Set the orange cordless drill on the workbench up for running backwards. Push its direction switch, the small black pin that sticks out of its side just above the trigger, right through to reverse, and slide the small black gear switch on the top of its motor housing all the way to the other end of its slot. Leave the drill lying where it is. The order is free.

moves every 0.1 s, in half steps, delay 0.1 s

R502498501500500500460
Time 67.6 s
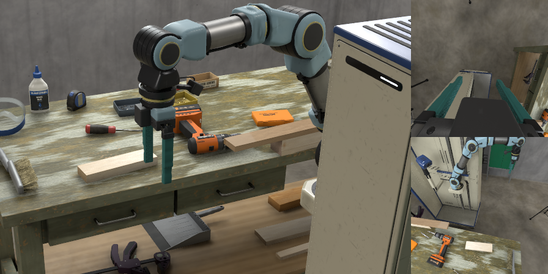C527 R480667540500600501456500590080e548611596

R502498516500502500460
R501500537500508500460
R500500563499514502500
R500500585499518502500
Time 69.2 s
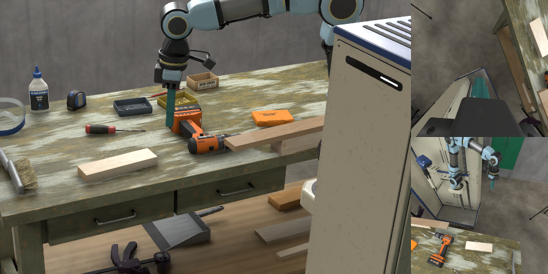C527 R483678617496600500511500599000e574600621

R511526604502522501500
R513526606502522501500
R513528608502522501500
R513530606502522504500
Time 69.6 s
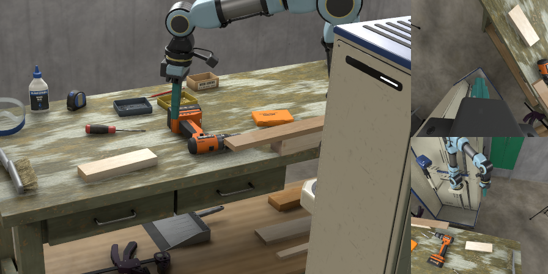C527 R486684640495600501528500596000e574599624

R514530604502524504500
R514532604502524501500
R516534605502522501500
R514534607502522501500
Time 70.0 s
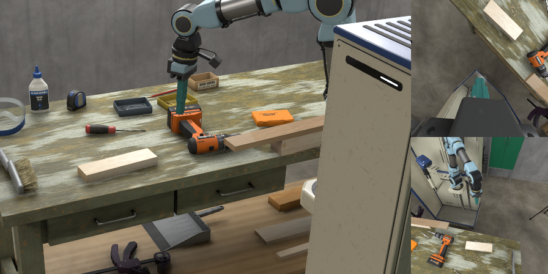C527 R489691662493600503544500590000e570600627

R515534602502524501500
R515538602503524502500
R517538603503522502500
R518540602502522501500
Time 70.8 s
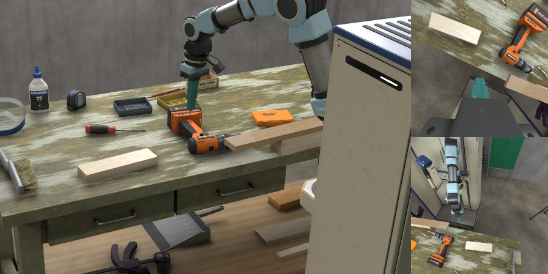C527 R495709706493599507572500569000e553607641

R518546597502522501500e450534548
R520548596503522502500
R519550593503522502500
R521552594502524501500
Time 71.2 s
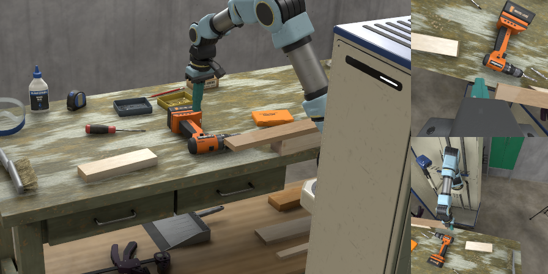C527 R499719727493599510583500556000e543615653

R521552590502522501500
R520550581503520502500
R519548571503518502500
R517542557502516501500
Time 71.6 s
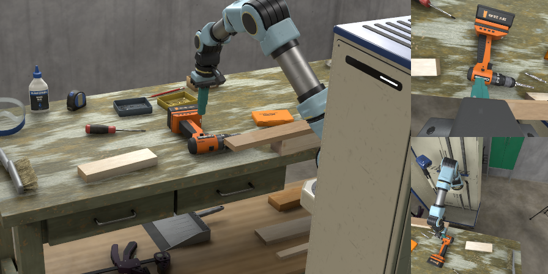C527 R503730745495599512591500542000e537625666

R513532545502512501500
R509524533502508501500
R506514519502506501500
hold
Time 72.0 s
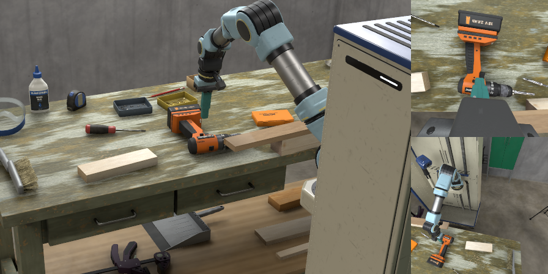C527 R505736753495599513593500536000e535630672

hold
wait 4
R501496498
hold
R501498498
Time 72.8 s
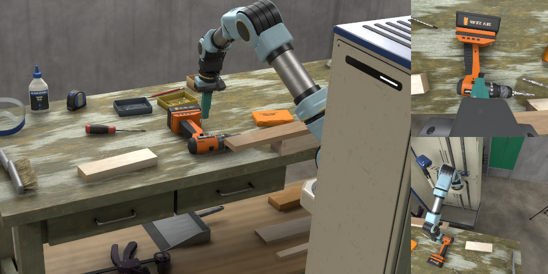C527 R505736753495599513594500535000e535630671

hold
R498502496
R492514483500502500500
R486528471500506500500
R488536475498506499500
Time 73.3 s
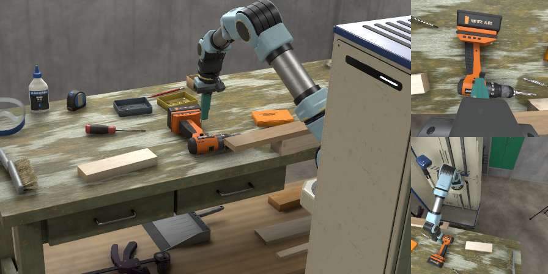C527 R504738750495599513594500534000e534630670

R493536486500504500500
R498532492500502500500
R499524497
R501520498
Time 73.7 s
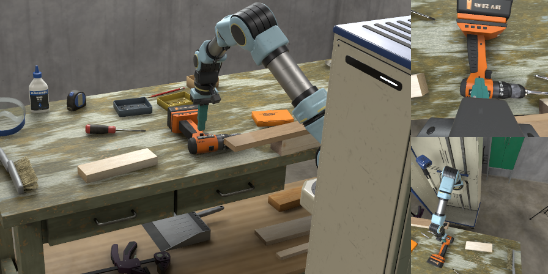C527 R503746748496599513595500532000e531633671

R503518499
R501516498
R500514500
R500512500
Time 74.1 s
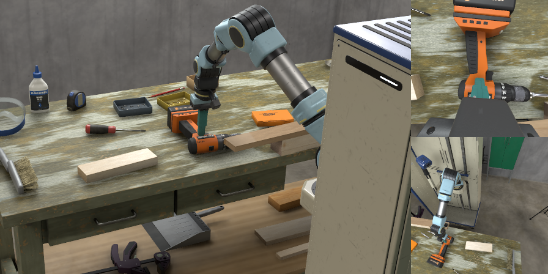C527 R503749748496599513595500532000e531634672

R500508500
R500488500
R502468497
R510454485
R519458469
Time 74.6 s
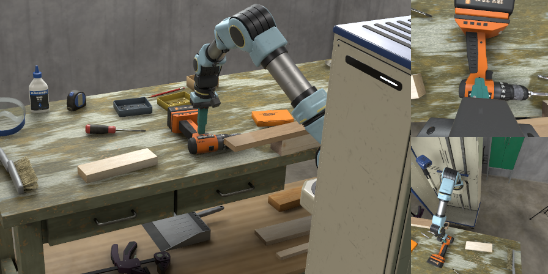C527 R503745747496599513595500532000e533631669

R525472456
R528488451
R528504451
R527512458
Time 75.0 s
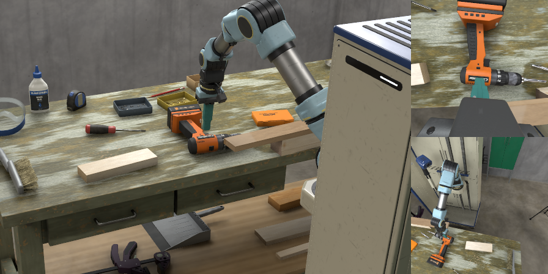C527 R508741738496599513595500532000e537623663

R516508472
hold
hold
hold
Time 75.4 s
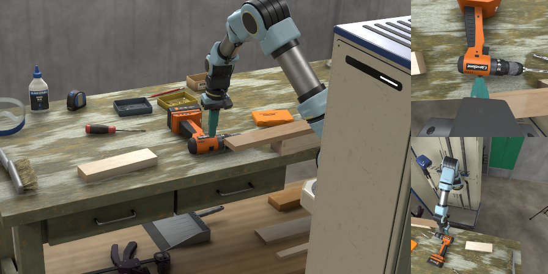C527 R511742733496599513595500532000e538622661

hold
R502500501
hold
hold
R500502500
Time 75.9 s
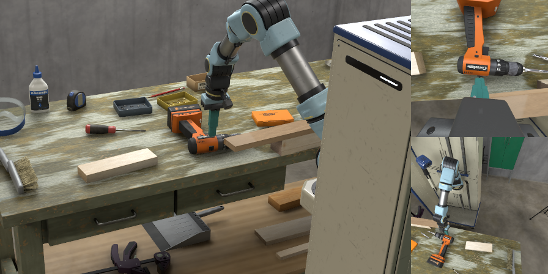C527 R511743733496599513595500532000e538622661

R503516495
R507532490500502500500
R507536490
R502534494502502501500
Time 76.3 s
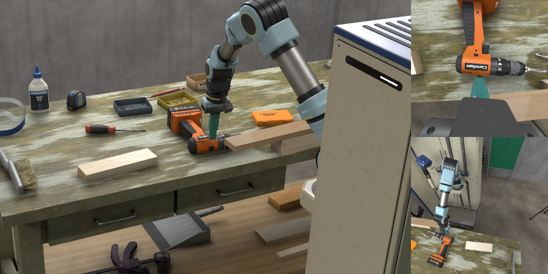C527 R512747732496599513595500531000e537624663

R501528498
R501522498
R501516498
R501512498
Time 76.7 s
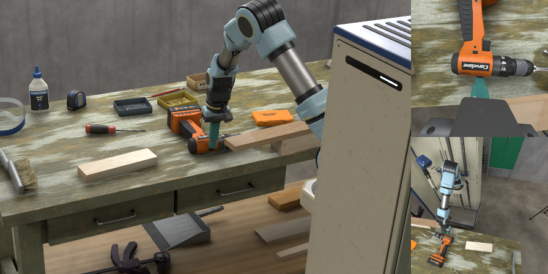C527 R512753732496599514595500530000e535626665

R506514499
R512514501
R515514503
R515514503
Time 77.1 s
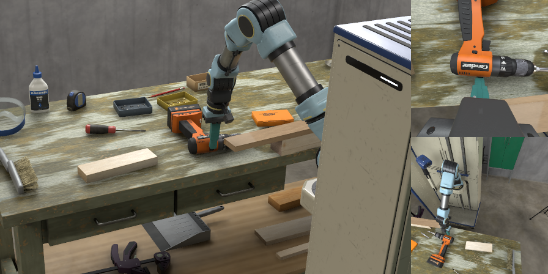C527 R513753732495599515595500530000e536625665

R512514501
R510512500
R507504500
R506492499
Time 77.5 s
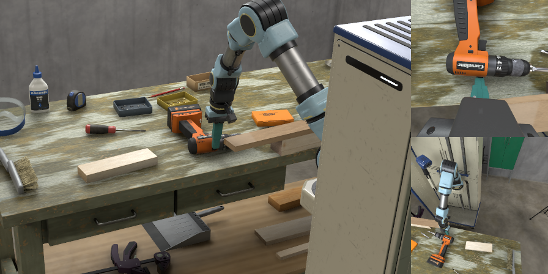C527 R515753733495599515595501531000e537625666

R501460498
R495426497498500499540
R492408494498500499540e514466454
R490404493500500500540
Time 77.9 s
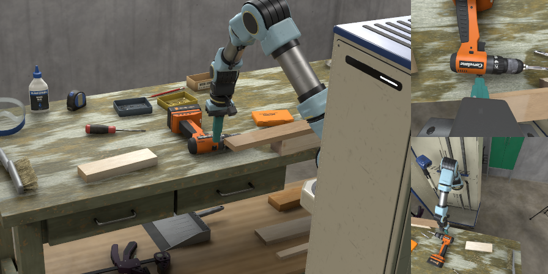C527 R514742732496599513595500530005e540620659

R490410493500500500540
R492422494500500500540
R492440494501500498540
R493458495501500498540
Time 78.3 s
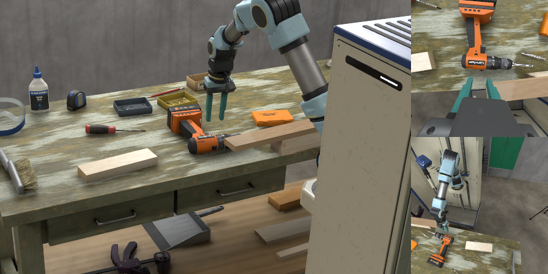C527 R512725731495599513595500530041e545614652

R497478498500500500535
hold
hold
hold
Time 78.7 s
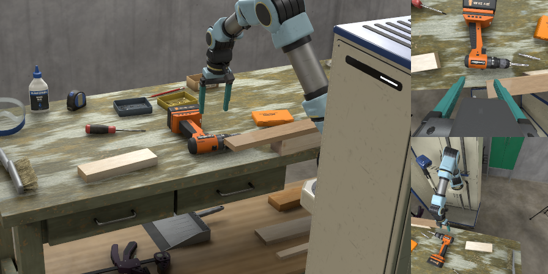C527 R512721730496599514595500530077e545613651

hold
hold
hold
hold
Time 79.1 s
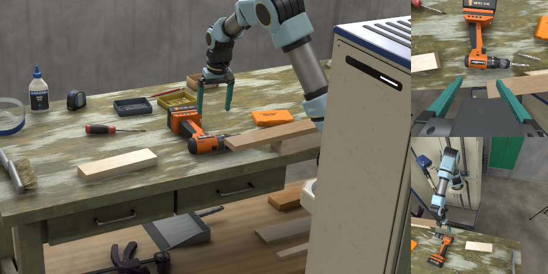C527 R512721730496599514595500530080e545614651

hold
hold
hold
hold
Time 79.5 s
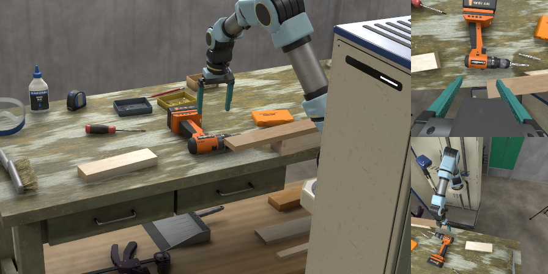C527 R512721730496599514595500530080e545614651

done
